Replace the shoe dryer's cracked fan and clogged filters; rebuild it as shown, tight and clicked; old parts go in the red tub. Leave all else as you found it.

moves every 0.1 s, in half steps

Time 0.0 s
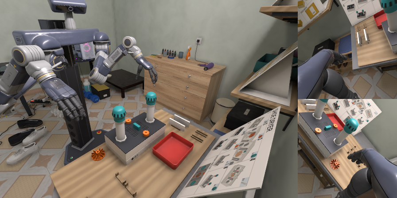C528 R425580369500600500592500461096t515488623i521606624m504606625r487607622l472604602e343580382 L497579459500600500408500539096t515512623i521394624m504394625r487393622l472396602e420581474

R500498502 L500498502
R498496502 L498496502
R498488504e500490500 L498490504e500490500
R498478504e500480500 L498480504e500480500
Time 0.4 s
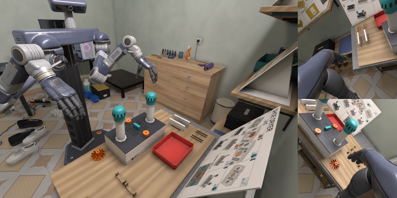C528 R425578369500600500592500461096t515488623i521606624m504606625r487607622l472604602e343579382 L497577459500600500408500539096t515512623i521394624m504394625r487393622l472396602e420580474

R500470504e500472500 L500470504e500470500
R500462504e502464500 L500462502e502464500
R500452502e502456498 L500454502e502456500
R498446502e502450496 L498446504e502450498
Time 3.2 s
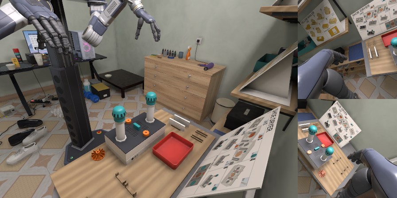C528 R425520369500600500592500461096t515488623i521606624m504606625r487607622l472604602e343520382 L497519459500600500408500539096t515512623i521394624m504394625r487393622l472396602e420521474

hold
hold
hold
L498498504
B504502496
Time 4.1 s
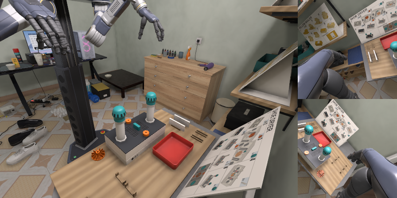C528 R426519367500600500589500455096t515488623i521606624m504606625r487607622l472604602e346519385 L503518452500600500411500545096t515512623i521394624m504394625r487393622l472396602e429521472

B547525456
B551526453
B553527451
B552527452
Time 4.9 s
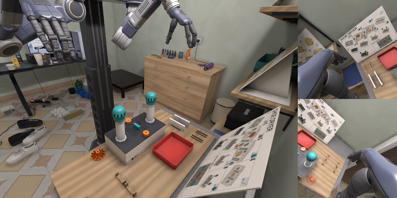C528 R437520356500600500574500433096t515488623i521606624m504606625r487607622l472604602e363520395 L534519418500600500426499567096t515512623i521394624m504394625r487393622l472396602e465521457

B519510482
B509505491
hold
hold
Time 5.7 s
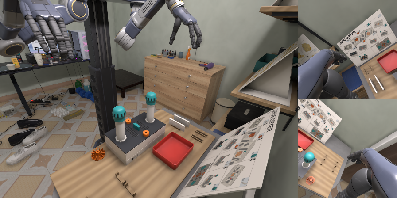C528 R437520355500600500572500431096t515488623i521606624m504606625r487607622l472604602e365519396 L537519413500600500428500569096t515512623i521394624m504394625r487393622l472396602e470521455

hold
hold
hold
R500498504 L500498502
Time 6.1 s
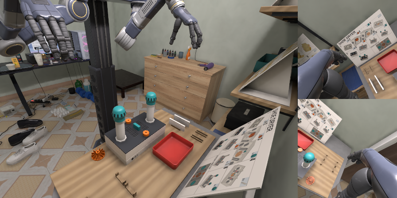C528 R437520355500600500572500431096t515488623i521606624m504606625r487607622l472604602e365519396 L536519413500600500428500569096t515512623i521394624m504394625r487393622l472396602e470521455

L506494498496500498500e512506501
L509486493492502495500e524516502
L507480487491502493500e536522503
L503476482489504491500e548526506
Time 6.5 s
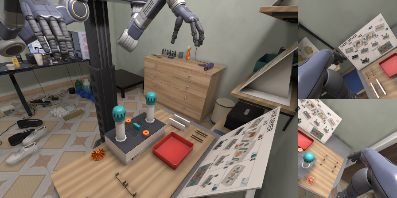C528 R438520355500600500572500431096t515488623i521606624m504606625r487607622l472604602e365519396 L538516411503600496429505570096t515512623i521394624m504394625r487393622l472396602e474524455

L498478480487508491500e557534513
L490488477489512493500e563540519
L482500477492516495500e566540523
L473516480498518496500e566540529
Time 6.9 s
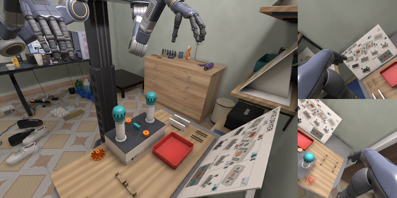C528 R437520355500600500572500431096t515488623i521606624m504606625r487607622l472604602e365519396 L536513405509599488436515575096t515512623i521394624m504394625r487393622l472396602e487532459

L465532485502518500500e561540535
L461546491506518504500e557536537
L458556499509518507500e549532538
L459558505511518507500e541528535
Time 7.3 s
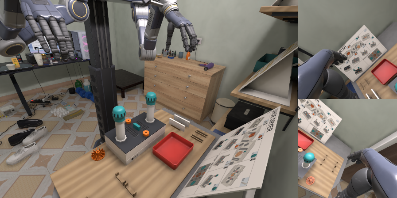C528 R437520355500600500572500431096t515488623i521606624m504606625r487607622l472604602e365519396 L528523402506600492446510584096t515512623i521394624m504394625r487393622l472396602e500540467

L465552511511514509500e534522531
L471544512511510509500e524516524
L481530511508506505500e515508515
L489514507504504502500e507504509
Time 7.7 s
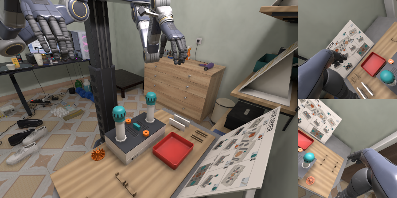C528 R437520355500600500572500431096t515488623i521606624m504606625r487607622l472604602e365519396 L521533404501600500453500588096t515512623i521394624m504394625r487393622l472396602e505544473

hold
hold
L502500504
hold
L500498502
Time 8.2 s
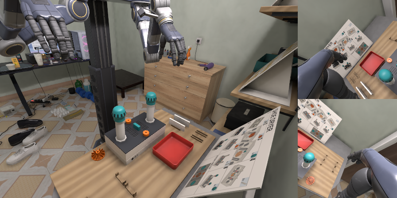C528 R437520355500600500572500431096t515488623i521606624m504606625r487607622l472604602e365519396 L521534404500600500454500589096t515512623i521394624m504394625r487393622l472396602e505544473

L496494498498502500500
L493490491496504498500e512494499
L487484483492508495500e526492500
L482480477490512495500e532488501
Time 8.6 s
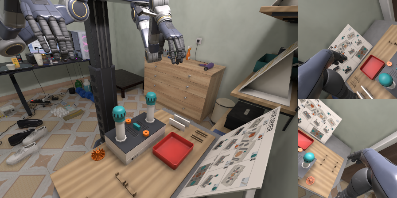C528 R437520355500600500572500431096t515488623i521606624m504606625r487607622l472604602e365519396 L519531400502600496458504591096t515512623i521394624m504394625r487393622l472396602e508543473

L476482474488514495500e538484501
L470486472488516495500e544482505
L466492473490518495500e550478506
L464502477494518496500e554474508
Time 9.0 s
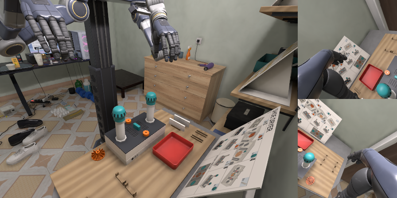C528 R437520355500600500572500431096t515488623i521606624m504606625r487607622l472604602e365519396 L512529393506599489470512595096t515512623i521394624m504394625r487393622l472396602e517539474

L465516485498518498500e553474512
L471528492502516502500e553472518
L476538500506514502500e553472520
L481544507508512503500e548474522
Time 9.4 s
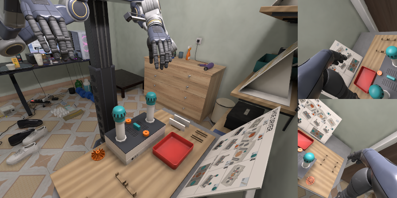C528 R437520355500600500572500431096t515488623i521606624m504606625r487607622l472604602e365519396 L506536391505600492481509598096t515512623i521394624m504394625r487393622l472396602e529533477

L487548511508508505500e542476521
L493548515509504507500e536478521
L497542518510502505500e529482516
L499532516508502505500e521486512
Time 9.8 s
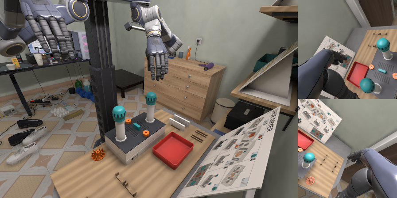C528 R437520355500600500572500431096t515488623i521606624m504606625r487607622l472604602e365519396 L504546394501600499484502599096t515512623i521394624m504394625r487393622l472396602e537528482

L501518510e513492509
L502506506502500502500
hold
hold
hold
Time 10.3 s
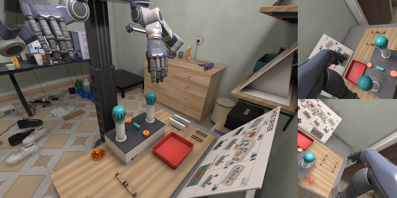C528 R437520355500600500572500431096t515488623i521606624m504606625r487607622l472604602e365519396 L504548395500600500484500599096t515512623i521394624m504394625r487393622l472396602e539527483

hold
hold
L500498506
L499498508
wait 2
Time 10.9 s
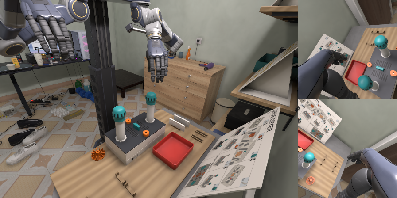C528 R437520355500600500572500431096t515488623i521606624m504606625r487607622l472604602e365519396 L504548396500600500484500599096t515512623i521394624m504394625r487393622l472396602e539528483

R527520510500490500500t500501501i500499501m500498500r500498500l500499501 L500508502t500499500i500501500m500502500r500502500l500501501
R557542517500480500500t500505501i500495501m500495500r500495500l500497502 L500516502t500496501i500505501m500505500r500505500l500503502
R573554520500476500500i500494501m500495500r500495500 L500520502t500495501i500506501m500505500r500505500
R577556522500474500500t500505501i500495501m500495500r500495500l500497501 L502522502t500494501i500505501m500505500r500505500l500503501
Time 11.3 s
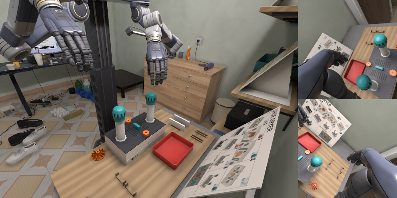C528 R447527357500600501580501440095t515492624i521601625m504602625r488602622l472602604e370524395 L504551395500600500484500599095t515509624i521399625m504398625r488398622l472398604e538529484

R579558522498474500500t500507501m500499500l500497502e535526491 L500526504t500493502i500503501m500501500l500503502
R577558522498474500500t500518502i500492501m500497500l500498501 L500528504t500481502i500509501m500504500r500502500l500502501
R571562522500476498500t500505501i500498500m500498500 L500526504t500495501i500502500m500502500
R565568521500478498500t500495499i500502499 L500526504500500498500t500488501i500506501m500505501
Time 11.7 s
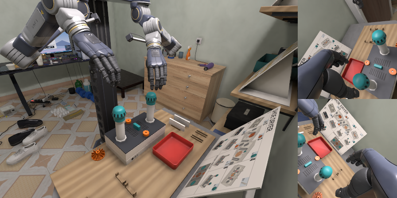C528 R466543362500600501591501458079t515503626i521595626m504598625r488599622l472599605e378530393 L504558395500600500484500599076t515495626i521406626m504402625r488401622l472401605e537532486

R555576516498480498500 L500524504t500510498i500495499m500499500
R543582513498484500500t500494499e521534518 L500520502t500510498m500499500
R527576510e510530521 L500518502
R511564507500496500500e504528524 L500514504
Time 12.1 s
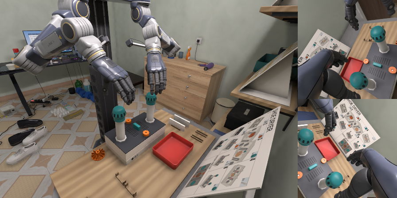C528 R474560364499600500595501467088t515495624i521598625m504598625r488599622l472599605e383537396 L504562395500600501484500599087t515504625i521402625m504402625r488401622l472401605e536534487

R502536504e501518516 L500506504498500500500
R500510504
hold
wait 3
R500496504
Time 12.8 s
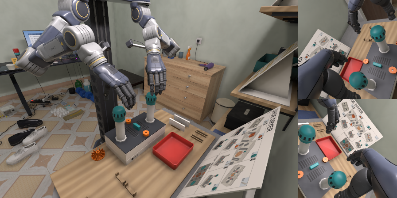C528 R474563364500600500595500468088t515495624i521598625m504598625r488599622l472599605e383540399 L504563395500600500484500599087t515504624i521402625m504402625r488401622l472401605e536535488

R500496506
hold
hold
hold
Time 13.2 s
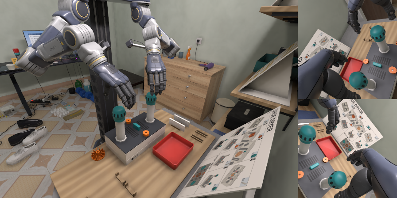C528 R474563364500600500595500468088t515495624i521598625m504598625r488599622l472599605e383540399 L504563395501600500484500599087t515504624i521402625m504402625r488401622l472401605e536535488

R500526502t500508500i500490500m500492500r500492500l500497502 L500528504t500492500i500508500m500508500r500508500l500503502
R500556502t500512500i500487500m500488500r500488500l500494503 L500556504t500488500i500512500m500512500r500512500l500506503e493518515
R498574502500502498500t500511500i500495500m500489500r500489500l501491503 L500572504t500492500i500507500m500506500r500506500e490522519
R498576502t500504500i500496500m500495500r500495500l501495502 L500576504t500495500i500502500r500506500l501508502
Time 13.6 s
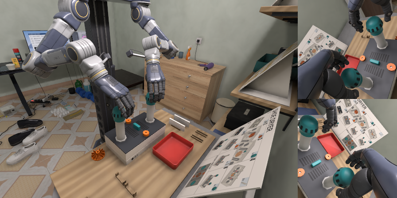C528 R474575364500600501594500467066t515507625i521588625m504586625r488587622l473591609e383544404 L504575395500600500484500599068t515494625i521412625m504411626r488410622l472407608e535538491

R500570502498500500500m500499500r500498500l500496501 L500572504500500502500t500498500i500503500m500503500l501503501
R500556502t500507500i500493500m500499500 L500556504t500495500m500502500l500503501
R498532502t500502500i500498500 L500532502t500487499i500508500m500505499
R500510504t500510500i500495500m500496500 Lt500497500i500502500m500501500
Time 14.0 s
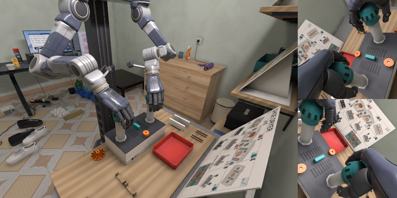C528 R474586364500600500595500468059t515511625i521583625m504585625r488586622l472588609e384549410 L504586395500600500484500599054t515485624i521418625m504415625r488414622l472412609e531543494

Rt500498500i500502500m499500500 Lt500504500i500499500m500501500
Rm500501500 Li500497500
hold
Rt500504500i500495500m500495500r500496500l500496500 Lt500496500i500504500m500504500r500504500l500503500
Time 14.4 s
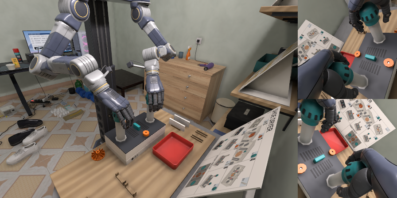C528 R474586364500600500595500468061t515509625i521584625m504585625r488586622l472588609e384549410 L504586395500600500484500599061t515491624i521415625m504415625r488414622l472412610e531543494

Rt500504500i500495500m500495500r500495500l500495500 Lm500505500r500505500l500504500
Ri500495500m500495500r500495500l500495500 Lt500495500i500505500m500505500r500505500
Rt500503500i500495500m500495500r500495500l500495500 Lt500496500i500505500m500505500r500505500l500503500
Rt500504500i500495500m500495500r500495500l500495500 Lt500496500i500505500m500505500r500505500l500504500
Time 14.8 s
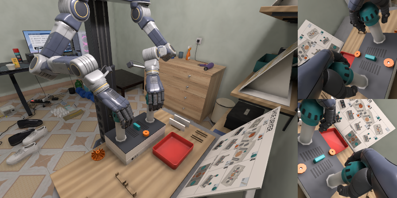C528 R474585364500600500595500468048t515514625i521577625m504578625r488579622l472580609e384549410 L504586395500600500484500599048t515485625i521422625m504422625r488421622l472417610e531543494

Ri500495500m500495500r500495500l500495500 Lt500496500i500505500m500505500r500505500
Rt500504500i500495500m500495500r500495500l500495500 Lt500496500i500505500m500505500r500505500l500503500
Rt500505500i500495500m500495500r500495500l500495500 Lt500496500i500505500m500505500r500505500l500503500
Rt500505500i500495500m500495500r500495500l500495500 Lt500496500i500505500m500505500r500505500l500503500
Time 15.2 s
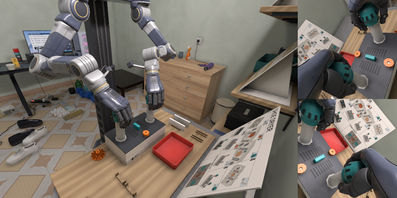C528 R474585364500600500595500468038t515519625i521571625m504572625r488574622l472574609e384549410 L504586395500600500484500599038t515481625i521428626m504427625r488427622l472421610e531543494

Rt500505500i500495500m500495500r500495500l500495500 Lt500496500i500505500m500505500r500505500l500503500
Rt500505500i500495500m500495500r500495500l500495500 Lt500495500i500506500m500505500r500505500l500503500
Rt500501500i500495500m500495500r500495500l500495500 Lt499500500i500506500m500505500r500505500l500504500
Rt500505498i500498499m500499499r500494500l500495500 Lt500498500i500502500m500501500r500506500l500505500
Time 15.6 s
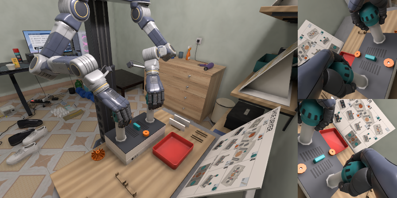C528 R474585364500600500595500468031t515521625i521566626m504567626r488566622l472567609e384549410 L504585395500600500484500599032t515479625i521433626m504433626r488434622l472426610e531543494

Rt501514496i500495498m500497498r500495500 Lt500490498i500505498m500502499l500511500
Rt501522494i500491497m500495498 Lt501481495i500508497m500503498
Rt501523494i499490497 Lt502476494i500511497m500505498
Rt501520495i499489497m501493498 Lt502478494m500506498
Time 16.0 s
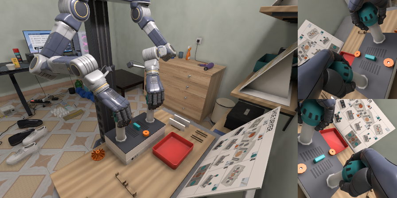C528 R474586364500600500595500468028t515525624i521567625m504568626r488562622l472565609e384549410 L504586395500600500484500599028t515475624i522432626m504432625r488438622l472436610e531543494

Ri499488497m501492497l500499500 Li499513497m500508498r500501500
Lt501487497i499511497m500507498
hold
R500494502e497494490 Li499510497
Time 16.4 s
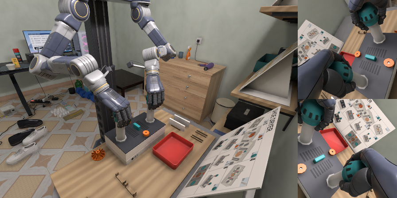C528 R474585364500600500595500467028t515525624i521567625m504568625r488562622l472564609e384549410 L504586395500600500484500599029t516476624i522433625m504432626r488439622l472436610e531543494

R502488502 Lm501506498
R502482502
R500472504
R498446504 L502494502
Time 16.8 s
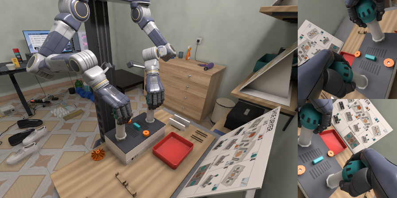C528 R474581364500600500595500467028t515525624i521567625m504568625r488562622l472564609e383547408 L504586395500600500484500599029t516476624i521433625m504432625r488439622l472436610e531543494

R498422500 L500490502
R499412486500506500500 L500482502
R501418468500510500500e506456444 L500472502
R503450436500518500500e512460449 L500448504
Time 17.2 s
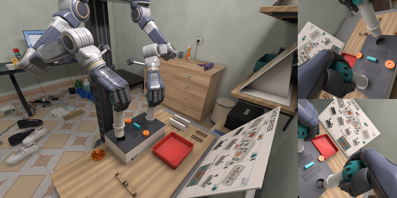C528 R474563358500600499593500462028t515525624i521567625m504568625r488562622l472564609e383540399 L504581395500600500484500599029t516476624i521433625m504432625r488439622l472436610e532542493

R503488408500526500500e523472458 L500426506t501483496i499510498
R504508396500528500500e529478464 L505412514500498500500t501481495i499511497m500507498e523468486
R502510394498528500500e531476466 L512416531500496500500t502479494i499513496e526472498
R502510396498528500500e535476467 L525450560500492500500e521496534
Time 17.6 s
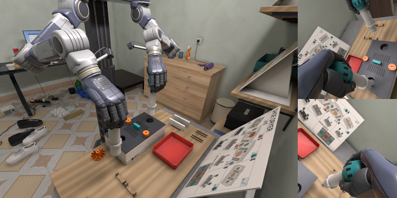C528 R475565335500600500583500444028t515525624i521567625m504568625r488562622l472564609e389535390 L506563399500600499482501598028t516476624i521433625m504432626r488439622l472436610e537537491

R502512398498530500500e541476465 L535488585502490500500m501508497e513522569
R504518400498530500500e545476467 L540508597502488500500e503534589
R504528404498528500500e548478472 L542512600500488500500e494536596
R500554422498522500500e546490482 L540514597500488500500e486536599
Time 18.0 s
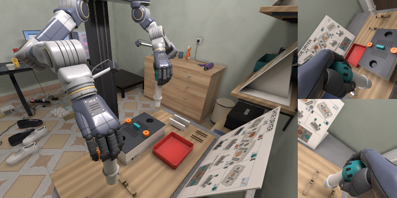C528 R476570313500600501569500428028t515525624i521567625m504568625r488562622l472564609e398529383 L515565420500600499473501596028t516476624i521433625m504432625r488439622l472436610e538543509

R498576444498516500500 L541516595502488500500e476532600
R498586472 L539526593502490500500e464530603
R498582494 L535540589502490500500e452528603
R498562504 L527562568502492500500e447524588
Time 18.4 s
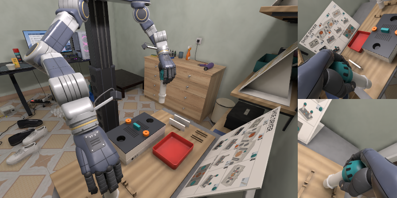C528 R476586307501600501566500425028t515525624i521567625m504568625r488562622l472564609e405531383 L522570436500600500466500594028t516476624i521433625m504432625r488439622l472436610e529550532

R496536504 L517578543500494500500e452514568
R498524504 L506582523e466506544
R500520502 L501574508e478504522
L500552502
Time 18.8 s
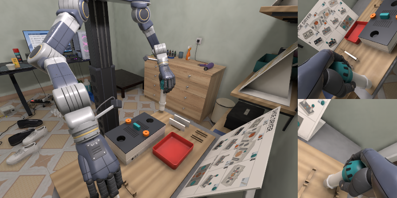C528 R476593307501600500566500425028t515525624i521567625m504568625r488562622l472564609e407533385 L525589442500600500464500593028t516476624i521433625m504432625r488439622l472436610e521552544

R498502502498500500500 L500530502
L500518502
L500514502
L500510504
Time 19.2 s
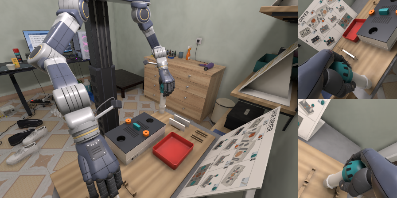C528 R476593307501600500566499425028t515525624i521567625m504568625r488562622l472564609e407534385 L525593442500600500464500593028t516476624i521433625m504432625r488439622l472436610e520553545

hold
L500500502
hold
Rt501515497i500491498m500494498 Lt501484497i499509498m500506498
Rt500505499i500497499m500498499 Lt500495499i500503499m500502499
Rt500499500i500501500m500501500r500501500l500501500 Lt500501500i500499500m500499500r500499500l500499500
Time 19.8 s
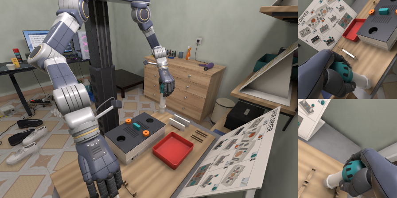C528 R476593307500600500566499425030t515524624i521567625m504569625r488562622l472564609e407533385 L525593442500600500464500593030t516477624i521432625m504432625r488439622l472436610e520553545

Rt500498500i500502500m500502500r500503500l500503500 Lt500502500i500498500m500498500r500497500l500497500
Rt500497500i500503500m500503500r500504500l500504500 Lt500503500i500497500m500497500r500496500l500496500
Rt500496500i500504500m500504500r500505500l500505500 Lt500503500i500496500m500496500r500495500l500495500
Rt500489500i500512500m500511500r500516500l500514500 Lt500510500i500488500m500488500r500487500l499483500
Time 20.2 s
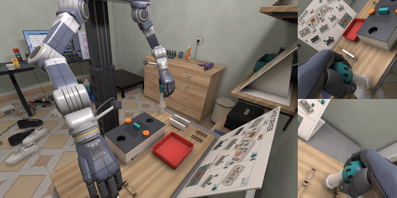C528 R476593307500600500566499425038t515519624i521572625m504573625r488568622l472569609e407534385 L525593442500600500464500593038t515481624i521428626m504428625r488433622l472431610e520553545

R500496504t500482500i500519500m500518500r500523500l498523499 Lt500517500i500481500m500481500r500481501l499479500
Rt500477500i500524500m500523500r500522501l500526496 Lt500523500i500476500m500477500r500475501l501478497
Rt500477499i500524499m500525500r500527499l500522493 Lt500524498i500479499m500476499r500475500l501483494
Ri500516498r500519499l501513494 Li500487499r500482499l501485493
